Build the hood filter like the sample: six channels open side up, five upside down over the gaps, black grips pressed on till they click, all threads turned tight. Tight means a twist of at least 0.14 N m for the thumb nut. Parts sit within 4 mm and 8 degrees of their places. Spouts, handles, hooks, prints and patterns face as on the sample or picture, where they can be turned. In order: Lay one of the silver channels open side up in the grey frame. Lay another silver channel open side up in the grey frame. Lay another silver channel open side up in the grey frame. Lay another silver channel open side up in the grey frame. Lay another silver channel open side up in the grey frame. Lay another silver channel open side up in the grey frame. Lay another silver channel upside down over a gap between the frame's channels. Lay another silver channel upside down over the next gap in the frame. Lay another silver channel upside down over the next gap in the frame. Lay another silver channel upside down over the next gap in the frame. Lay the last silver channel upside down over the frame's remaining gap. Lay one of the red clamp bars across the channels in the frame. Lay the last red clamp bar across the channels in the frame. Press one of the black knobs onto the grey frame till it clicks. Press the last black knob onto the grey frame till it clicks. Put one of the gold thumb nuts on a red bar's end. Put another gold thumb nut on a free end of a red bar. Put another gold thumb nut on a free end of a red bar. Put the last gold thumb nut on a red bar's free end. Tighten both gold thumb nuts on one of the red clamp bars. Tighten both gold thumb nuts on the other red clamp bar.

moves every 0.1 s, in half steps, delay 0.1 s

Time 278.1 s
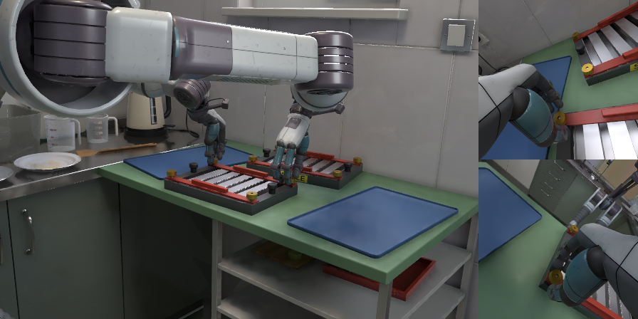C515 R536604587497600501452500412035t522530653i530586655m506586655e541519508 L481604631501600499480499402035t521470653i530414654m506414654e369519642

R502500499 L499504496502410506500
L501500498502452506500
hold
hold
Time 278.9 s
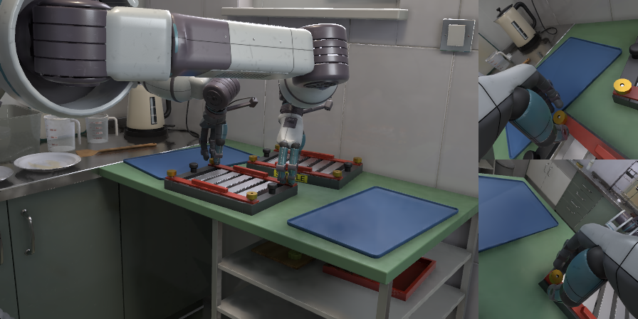C515 R536604587500600499471499404035t522530653i530586655m506586655e540517510 L481604630500600501539501408035t521470653i530414654m506414654e386525639

hold
hold
hold
Rt500502501i500496500m500496500 Lt500497500i499503500m500503500
R498500501t500506501i500494500m500494500 L499500502t500494500i499506500m500506500
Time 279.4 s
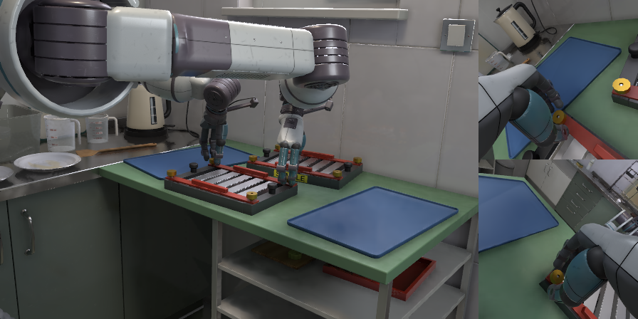C515 R536604587500600499471499404035t522530653i530586655m506586655e540517510 L481604630499600501539501408035t521470653i530414654m506414654e387525639

Rt500509500 Lt500491500i500510500m500509500
Rt500506500i500494500m500494500 Lt500496500i500505500m500504500
Ri500497500m500498500 Lt500497500i500505500m500504500
Rt501512496i500492497m500496498 Lt500495499i500504499m500501500
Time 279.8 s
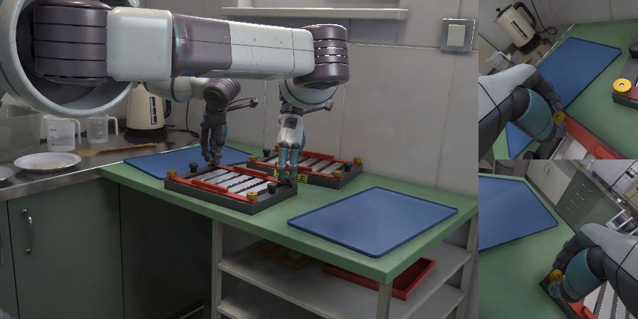C515 R536604587500600499471499404023t522536654i530580655m506580655e540517510 L481604631499600501539501408022t521464653i530421655m506421654e386525639

Rt502525491i499485494m500494496 Lt502481494i500513496m500505498
R500500500500506500500t503528490i499483494m500493497 L500502500500506500500t503469488i499520492m500508496
R500498500502542499500t503525491i499482494e507508488 L498500501500542500500t503471489i499519493e465480510
R500498500502580499500t504527490i500479493m501493498 L498500501500582500500t503473490i499519493
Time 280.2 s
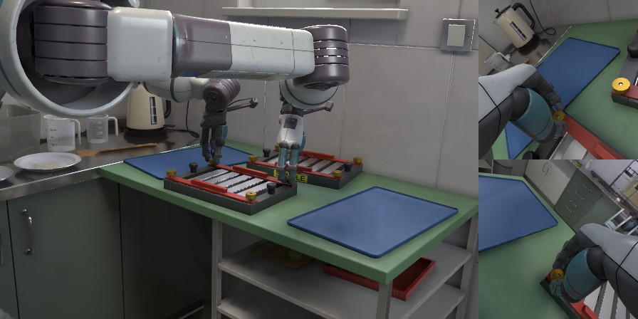C515 R536604587500600499468499405017t521540652i530580654m505576653e540518510 L481604631499600501536501407017t521461652i530423654m506424653e386525639

R502498499500604500500e524522452 L496500499499604498500t503474491m500507498e401462517
R501498498501608502500t504526491m501494498 L496500499498610499500t503475491
R504498499501610502500t504524492i498482494m500495498e538512419 L496500499498610499500t503476492i500518494m500506498e388468508
R504498499502602501500t504523492i498483494 L498500499499604498500t503478493i500517495
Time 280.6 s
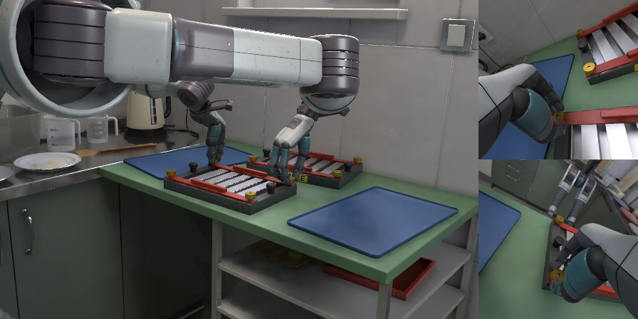C515 R536604588500600499415500448017t521540652i531579654m506575653e544521502 L481604631499600500467500406016t521461652i530423654m505424653e370518642

R504498499502568501500t504521493i498484495m500496498 L498500499499568498500t503479493i500516495m501505498
Rt504520493i499485495 L498500499499530498500t503481494i499515495
R502498499501506502500t504519494 L500500500t502482495i499514495m501504499
Rt504518495m501497499 Lt501489497i499510497m500502500
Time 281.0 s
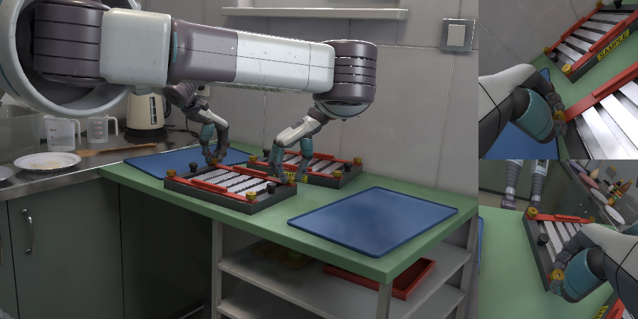C515 R536604587500600500401500485017t521540652i530579654m505575653e549523490 L481604630499600501433500426017t521461653i531423655m506424653e357515642

Li499509497m500501500
Rt503518494 Lt502489497
R500498500
L498500501
Lm500502499
hold
Lt502486497i499511497m500503499
Lt502484496i499513496
Lt502482494i499514495m500504498
R500498500500516500500 L498500501500518500500t502483495i499514496e485490500
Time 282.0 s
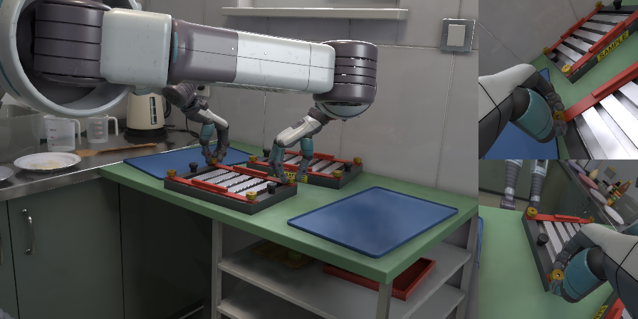C515 R536604587499600500401499485018t522540653i530579654m506575653e549523490 L481604630499600500433500426017t521461653i530422655m506424654e356515642

R500498500500546500500e516492454 L497500503500550500500t502484495i499513496m501504499
R500498500500568500500 L497500503498574501500m501503499
R499496498502572499500t504520494m500496498 L496500501498578501500
R499498498502568499500e520492424 L498502501498574499500e481468499
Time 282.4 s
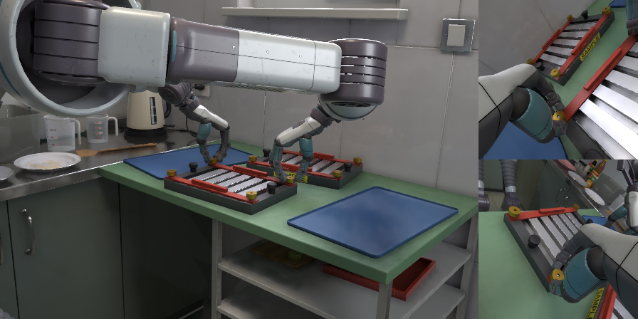C515 R536604588500600499402500517018t521539653i530579654m506575653e552522483 L480604631499600500411499454017t522461653i530422655m506424654e351512642

R501498498502560501500 L500500500499564498500e502458499
R501496498502552501500 L501500502499556498500t501485496e515452500
R501498498502546501500 L501500502498550501500
R500496500502534499500 L501500502498536501500
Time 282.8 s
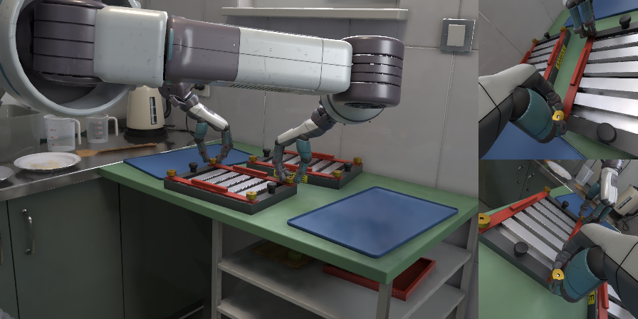C515 R536604587500600500416500554017t522540653i530579654m506575653e555521471 L480604631499600501400499495017t522461653i530422655m506424653e350505642

R500498500500518500500 L501500502498518501500
hold
L498500501500502500500t500490497i500509497m500501500
hold
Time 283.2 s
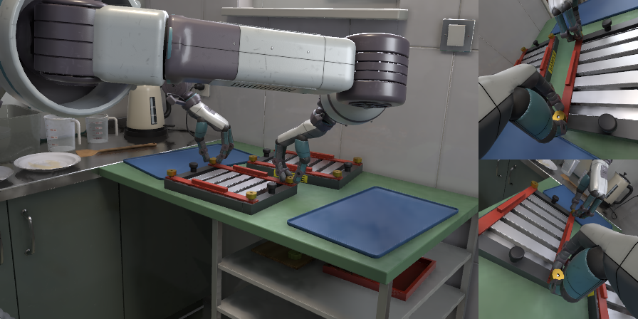C515 R536604588500600500423500563017t522540653i530580654m506575653e556519467 L480604631499600500400499507017t522461653i530422655m506424653e352502642

hold
Rt503518494
Lt500489497i499510497m500502499
R499496498 Li499511497
R499494498 Lt501488497
R499494498 Lt501486496i500512496m500503499
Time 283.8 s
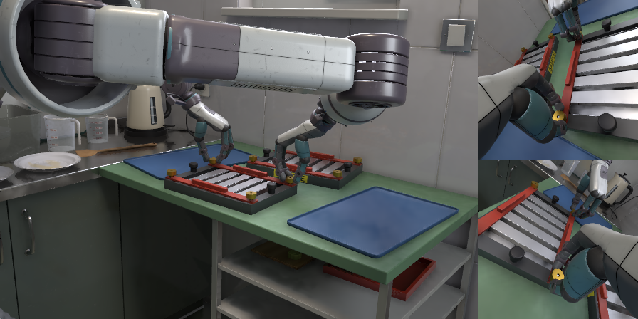C515 R536604587499600500423500563017t522540653i530580654m506575653e556520466 L480604631499600500400499508018t521461653i530422655m506424654e351503642

L500500500t501484496i500514496
Lt501483494i500515495m501504498
Lt501483495
R500494500500504500500 L498500501500502500500i499514496
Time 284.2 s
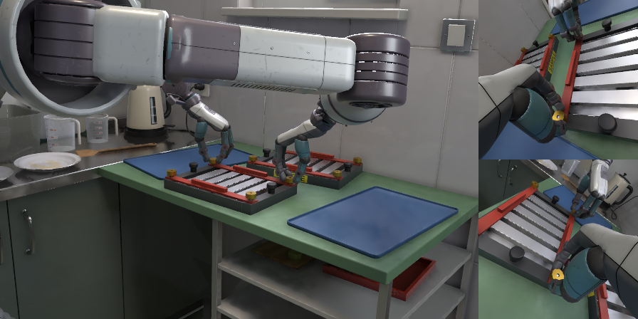C515 R536604587500600500423500563017t522540653i530580654m506575653e556519466 L480604631499600500400499508017t521461653i531422655m506424653e351503642

R500494500500520500500e504484484 L498500501500518500500t501486496i499512496m500503499
R500494500500536500500 L499500502500536500500t501489497i499511497m500502500e496534501
R498494501502546499500 L501500502500546500500t501488496e496560501
R498494501502548499500 L499500502500548500500t501486496i499513496m500504499e496574499
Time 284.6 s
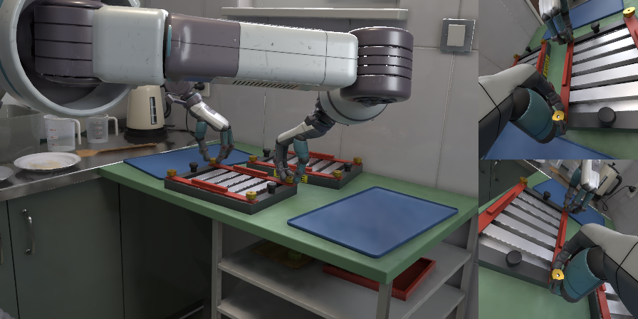C515 R536604587499600499434500575017t522540653i530580654m506575653e556517464 L480604631499600500403499523018t522461653i530422655m506423654e351505642

R498494499500548500500 L499500502500550500500t501483495i499514495e506570498
R499494498500546500500 L498500501498548501500
R499496498500546500500 L500500500498548501500t501484495
R502494499502548499500e498438501 L500500500500548500500t501486496i499513496
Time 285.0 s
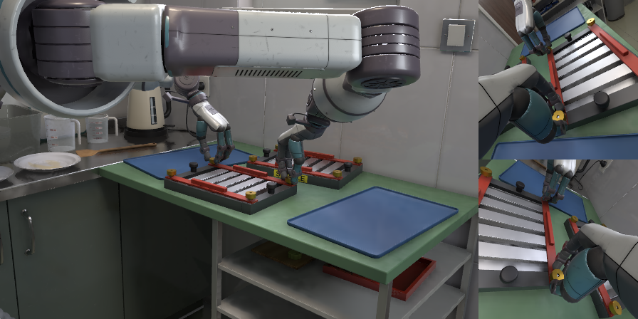C515 R536604587499600499465500594018t521539653i530579654m506575653e557508459 L480604631499600500418499558017t522461653i530422655m506424654e354519642

R499496498500548500500e497446505 L500500500500546500500t500489497i499510497m500502499
R499494498500534500500 L500500500500534500500i500511497
R499496498500516500500 Lt499487496i500513496
R500494500t505520494i499484495 Lt499485496i500514496m501503499
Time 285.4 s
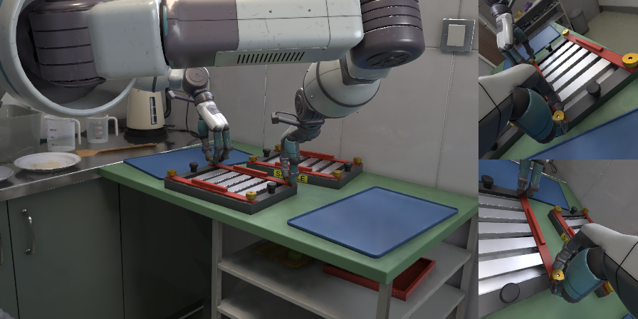C515 R536604587499600500488500599018t520539653i530579654m506575653e557501460 L480604632500600500434500575017t523461653i530422655m505424653e358522642

Lt499483495i499515495
hold
R500496500500506500500e501506496 L500500500500508500500t499484495
R500496500500524500500e503522487 L500500500501528502500i500515495
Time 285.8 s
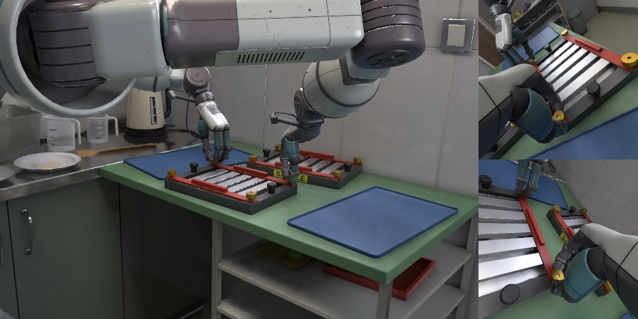C515 R536604587499600500488500599018t520539653i530579654m506575653e557501459 L480604632500600500434500575017t523461653i529422655m506424654e359522642

R499496498500542500500t506519494i499485495e504544476 L500500500501546502500
R502498499499550498500e503562474 L500500500500554500500
R502498499499558498500t506516495i499488496e500582479 L502500499500564500500
R500498500499572498500t505513497i499489497m500496499e496596493 L500500500501580502500
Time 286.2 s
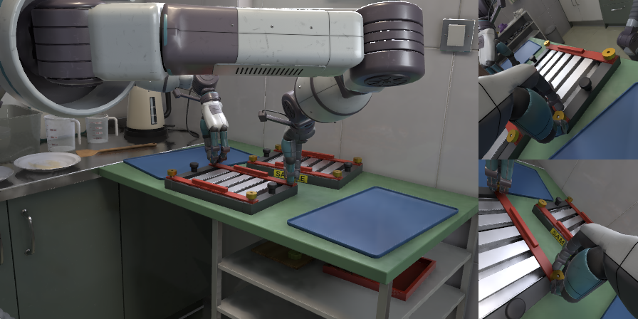C515 R536604587499600499515501599017t521540653i530578654m506576653e557508456 L480604632500600500459500591017t524461653i530422655m506424654e366523641

R501498498502574499500t505516495i499488496m500494498 L500500500501582502500t496484495m501504498
R502498499502550499500t506518494i499487496 L502500501501552502500i500511496m501507497
Ri499489496 Li500507498
Rt505517495m501493497 Lt498483495m500510496
